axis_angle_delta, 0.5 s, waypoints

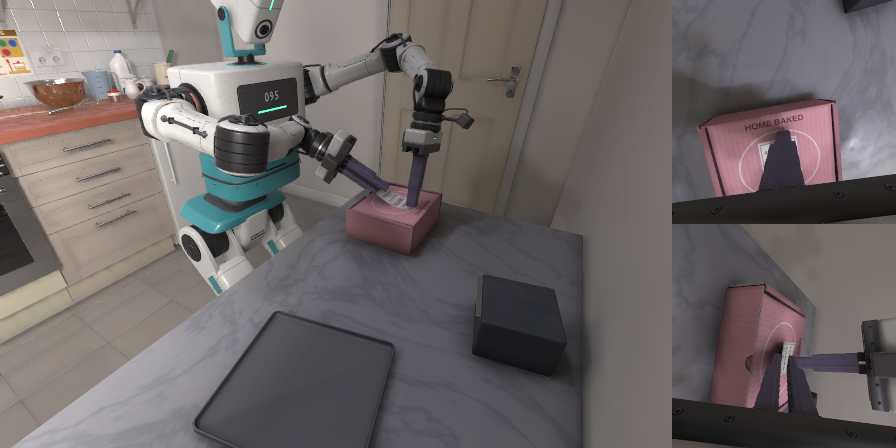R 448 60 899, 83 25 -49, 50 4 87, 10. L 532 59 889, 1 -21 -98, 6 -98 21, 0. Base. Camera 811 -626 1242, -52 70 -50, 81 59 -1

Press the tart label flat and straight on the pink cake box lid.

right position: -2.7 -1.3 2.2; rotation: -0.06 1.00 0.00 6.0
left position: -0.2 0.1 0.4; rotation: 0.20 0.71 -0.67 0.1
base: 0.0 0.0 0.0
